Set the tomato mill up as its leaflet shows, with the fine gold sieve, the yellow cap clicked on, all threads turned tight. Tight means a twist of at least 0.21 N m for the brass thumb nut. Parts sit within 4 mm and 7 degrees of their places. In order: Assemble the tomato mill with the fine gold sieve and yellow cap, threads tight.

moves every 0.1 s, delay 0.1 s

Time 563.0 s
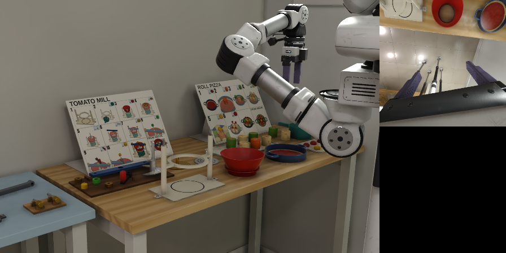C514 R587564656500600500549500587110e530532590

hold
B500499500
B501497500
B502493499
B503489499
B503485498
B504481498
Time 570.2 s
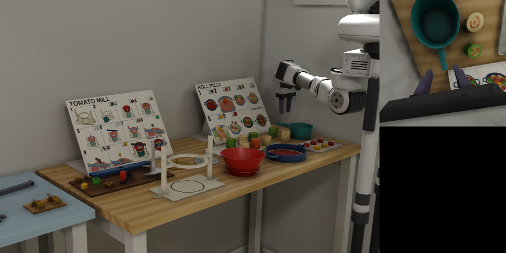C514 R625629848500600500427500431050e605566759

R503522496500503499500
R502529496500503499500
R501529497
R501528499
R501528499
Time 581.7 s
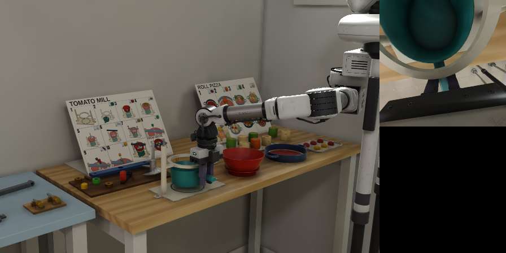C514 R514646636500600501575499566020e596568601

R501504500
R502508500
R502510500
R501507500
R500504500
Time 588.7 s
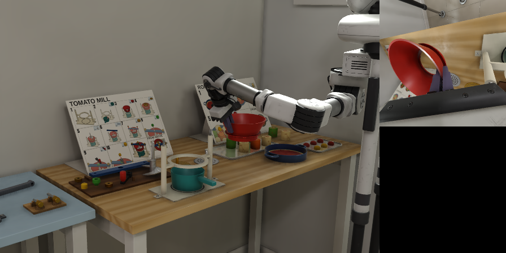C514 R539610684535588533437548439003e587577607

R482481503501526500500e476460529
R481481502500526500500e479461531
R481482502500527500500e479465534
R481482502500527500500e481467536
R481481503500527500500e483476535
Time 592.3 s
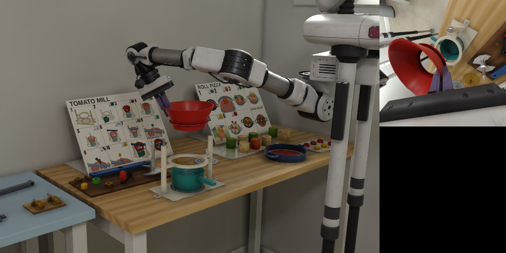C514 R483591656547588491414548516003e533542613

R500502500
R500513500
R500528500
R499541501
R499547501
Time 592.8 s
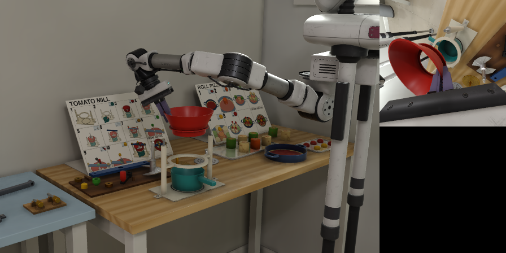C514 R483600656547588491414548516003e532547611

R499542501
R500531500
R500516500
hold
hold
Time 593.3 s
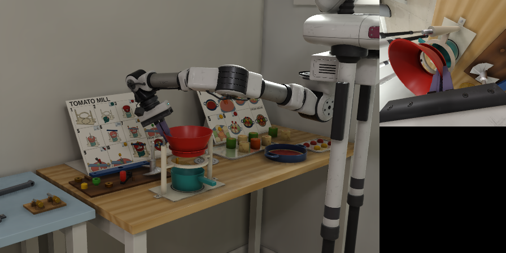C514 R483614656547588491414548516003e530553610

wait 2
R500508501500501501500
R500516502499501502500
R501521501499500502500
R500519501
R500517500
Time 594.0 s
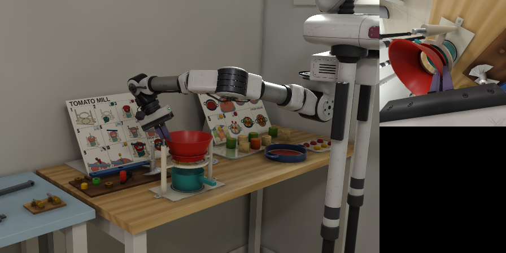C514 R483620657544589490412545516003e530556609

R500515500
R500509500e500502500
Re500499501
hold
hold
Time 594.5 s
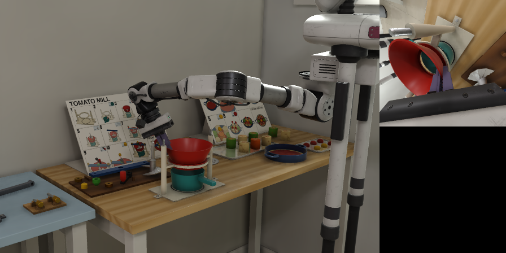C514 R483625657544589491412545516003e529557609

R500500500500500500522
hold
hold
hold
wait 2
R497494500
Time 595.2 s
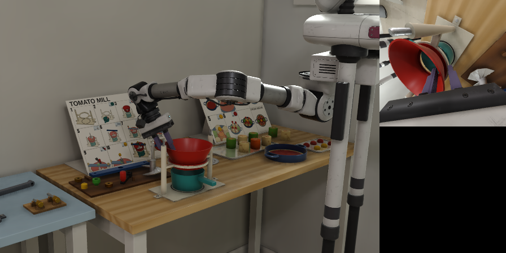C514 R483625657544589491412545516025e529557609

R492483501
R489474503
R489469506500502501500
R493475515501506503515
R500486529502512507500
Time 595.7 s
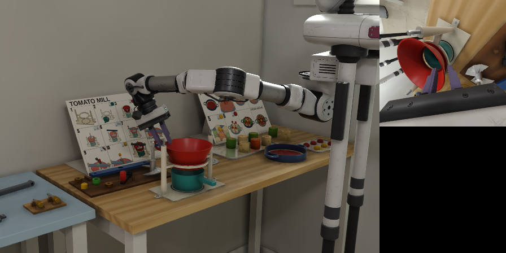C514 R479616658544589490412545517025e528554612

R506497541503516510500
R508502546503518511500
R508506546504518510500
R508511547505519510500
R508518547506519509500e494503513
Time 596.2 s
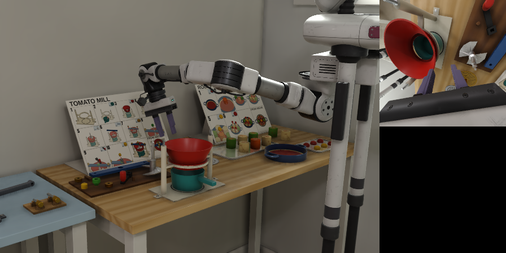C514 R482614679525596486415529545040e527551619

R507523547506518509500e493506514
R507527547507518509500e492509515
R508528548508518509500
R508529547508518508500
R508529544508516507500
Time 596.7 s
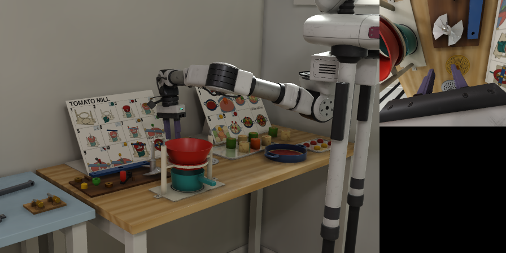C514 R486625701508599491429512570040e524554626

R506530533506513505500
R503528517
R501521505502502501500
R500511501501500500500
hold
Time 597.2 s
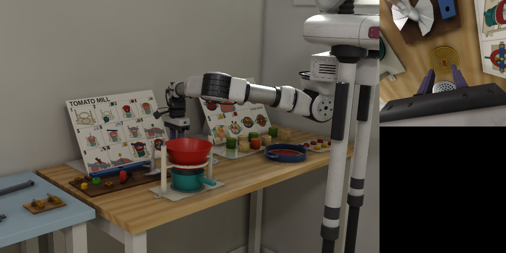C514 R489639714500600499443501582040e520562631

hold
hold
R501509501
R502518503
R502525503
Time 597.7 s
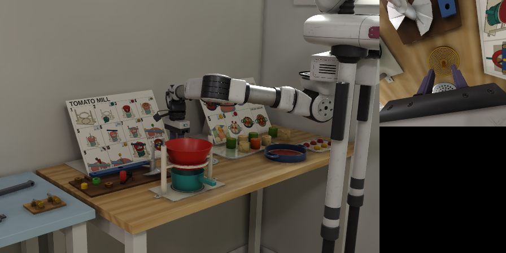C514 R489643715500600499443501582040e520564631

R501525502
R500524500
R500520500
R499512500
R500504501
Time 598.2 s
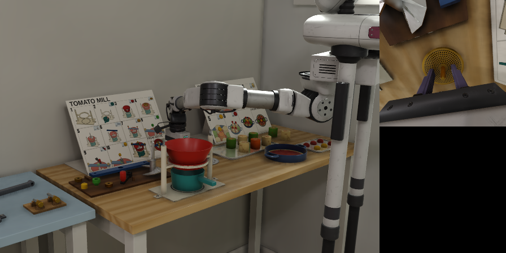C514 R489653715500600499443501582040e519569633

hold
R501500500500500500460
hold
hold
hold
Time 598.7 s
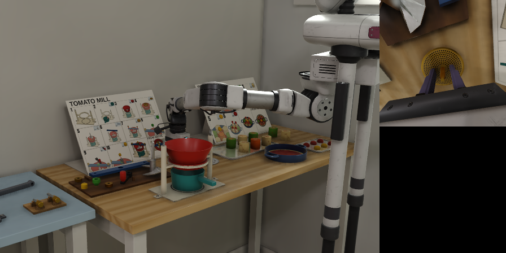C514 R490654715500600499443501582026e519569633

hold
hold
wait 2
R500485500
R500469500
R500452500
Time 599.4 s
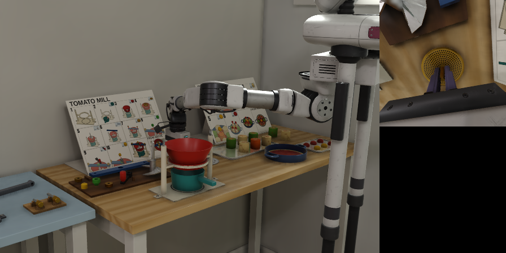C514 R489648715500600499443501582012e519566632

R500445497
R501444490
R504448479500501500500
R506456467500502500500
R507461458500502500500
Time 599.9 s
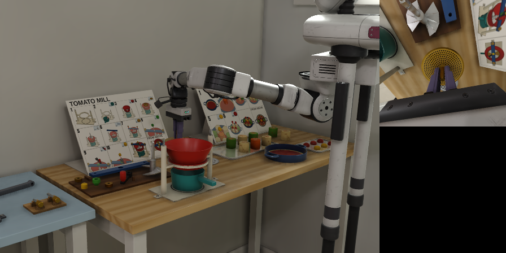C514 R491623708499600500444500583012e524553624

R508466453500502499500
R509469451499502499500e521499456
R509476448499503500500e523505455
R509484445500503500500
R510491443500503500500
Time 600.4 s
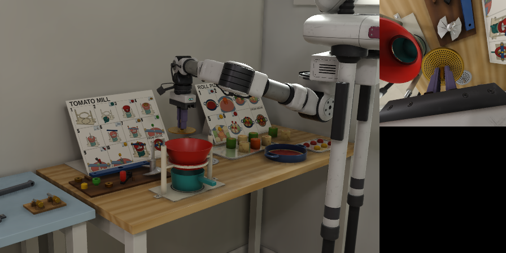C514 R494610686499600499447500585012e533550606

R510497443
R510504443499503499500
R509510446499503499500
R507521459
R505531475500501500500
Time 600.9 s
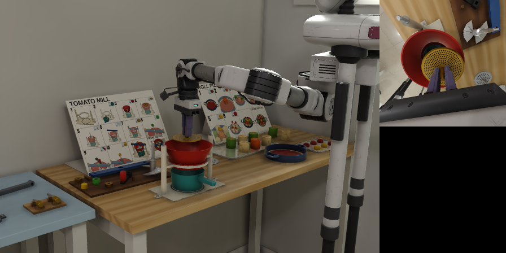C514 R498612656500600500451500587012e552554582

R502534489
R500529497
R500517500
hold
hold
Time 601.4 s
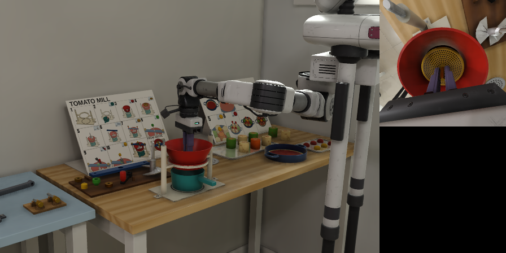C514 R499624654500600500451500587012e553560580

hold
R499505499
R499510499501500499500
R499513499
R500512500
R500511500
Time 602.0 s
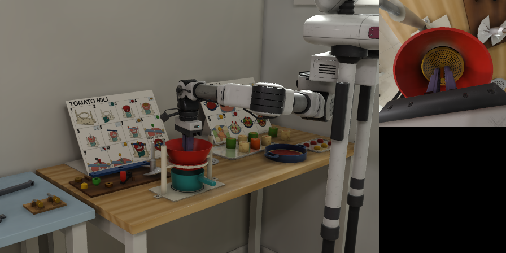C514 R499628653501600500452500587012e552562580

R500510501
R500506500
hold
hold
hold
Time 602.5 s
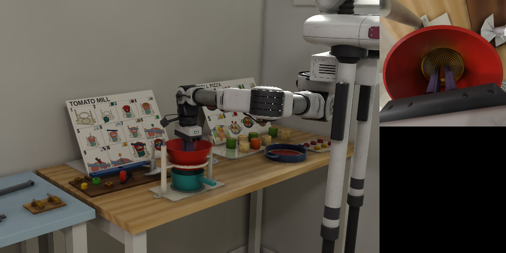C514 R499631653501600500451500587012e552564580

R500500500500500500529
hold
hold
hold
hold
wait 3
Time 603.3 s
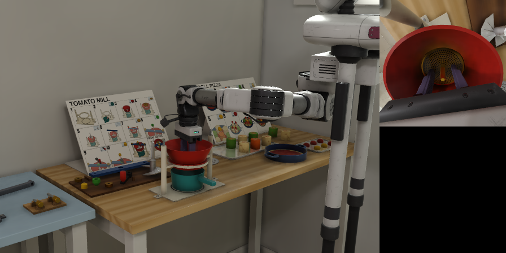C514 R499631653501600500452500587041e552564580

R500498500
R500487500
R500473500
R499460501
R496455504
R485462514500498500500
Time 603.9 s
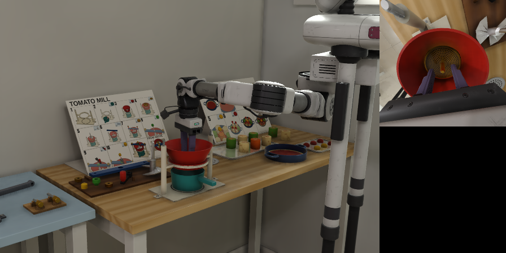C514 R499622653501600500451500587041e553559580

R474475526500497500500
R466489534500497500500
R463497536499497500500
R462502537499497501500
R462504537500496501500
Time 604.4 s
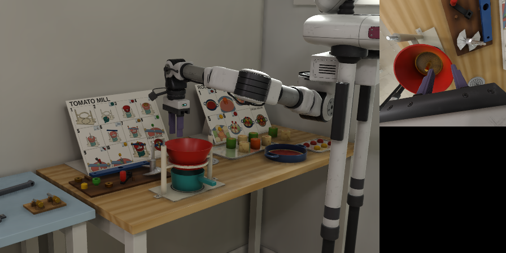C514 R485610668501600500447501585041e538554597

R463509536500496501500
R465512533500497501500
R472513527500498501500
R480510520500498501500
R489506510
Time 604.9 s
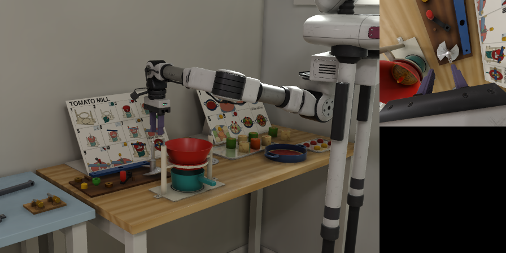C514 R469615684500600499443501582041e526558615

hold
hold
hold
R499510501
R499520502
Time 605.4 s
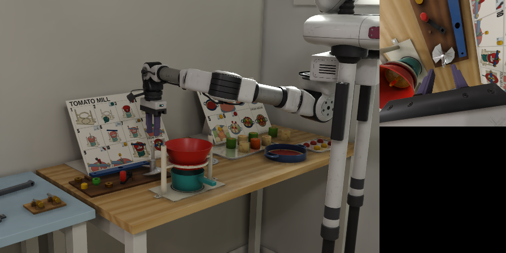C514 R467616686500600499442500582041e525559616

R499527501
R500526500
R500526500501500500500
R500526500
R500524500
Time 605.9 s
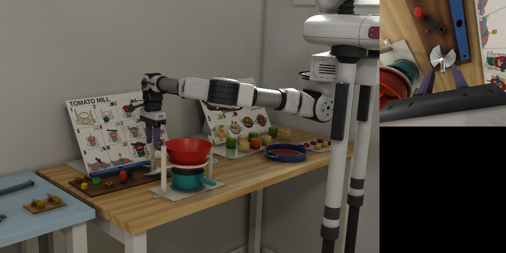C514 R467629686500600500442500582041e524565616

R500520500
R500512500
hold
hold
R500500500500500500460
